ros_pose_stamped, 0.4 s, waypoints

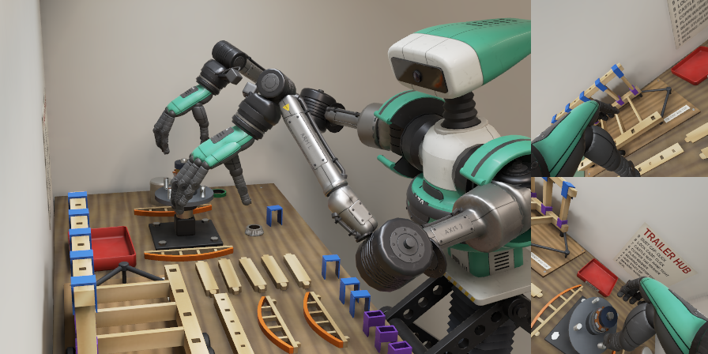R 566 -308 1074, 1 0 -100, 100 8 1, 69, tips 15 5 125, 21 88 125, 4 88 125, -12 89 121, -27 87 110. L 583 110 1095, 0 0 -100, -100 0 0, 96, tips 15 12 123, 21 -106 124, 4 -106 125, -13 -107 122, -28 -104 102. Base. Camera 819 1328 1541, -25 -92 -31, -97 25 2
right_pose: {position: {x: 0.5655, y: -0.3078, z: 1.0737}, orientation: {x: 0.679, y: 0.734, z: 0.005, w: 0.003}}
right_gripper: {position: 0.0686}
right_thumb: {thumb_x: 0.0146, thumb_y: 0.0048, thumb_z: 0.1246}
right_index: {index_x: 0.0209, index_y: 0.0883, index_z: 0.1255}
right_middle: {middle_x: 0.0038, middle_y: 0.0885, middle_z: 0.1253}
right_ring: {ring_x: -0.0121, ring_y: 0.0889, ring_z: 0.1212}
right_little: {little_x: -0.0269, little_y: 0.0874, little_z: 0.1097}
left_pose: {position: {x: 0.5832, y: 0.1100, z: 1.0945}, orientation: {x: 0.708, y: -0.707, z: -0.001, w: 0.001}}
left_gripper: {position: 0.0960}
left_thumb: {thumb_x: 0.0151, thumb_y: 0.0120, thumb_z: 0.1231}
left_index: {index_x: 0.0211, index_y: -0.1057, index_z: 0.1242}
left_middle: {middle_x: 0.0040, middle_y: -0.1062, middle_z: 0.1253}
left_ring: {ring_x: -0.0125, ring_y: -0.1069, ring_z: 0.1215}
left_little: {little_x: -0.0281, little_y: -0.1044, little_z: 0.1022}
base: {forward: 0.0000, left: 0.0000, turn_left: 0.000}

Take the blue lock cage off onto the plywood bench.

right_pose: {position: {x: 0.5655, y: -0.3085, z: 1.0419}, orientation: {x: 0.679, y: 0.734, z: 0.011, w: 0.007}}
right_gripper: {position: 0.0583}
right_thumb: {thumb_x: 0.0147, thumb_y: 0.0101, thumb_z: 0.1246}
right_index: {index_x: 0.0209, index_y: 0.0820, index_z: 0.1255}
right_middle: {middle_x: 0.0038, middle_y: 0.0817, middle_z: 0.1253}
right_ring: {ring_x: -0.0121, ring_y: 0.0821, ring_z: 0.1213}
right_little: {little_x: -0.0279, little_y: 0.0863, little_z: 0.1089}
base: {forward: 0.0001, left: 0.0000, turn_left: 0.000}
